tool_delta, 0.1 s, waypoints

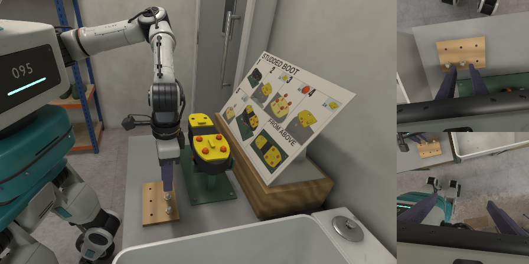R -293 89 193, 0 100 0, -12 0 -99, 128. L -63 449 429, -1 100 1, -26 -1 97, 32. Base. Camera 536, 3 54 84, 100 -6 0

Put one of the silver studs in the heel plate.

R500499500 L500500523501500504500 B500500500
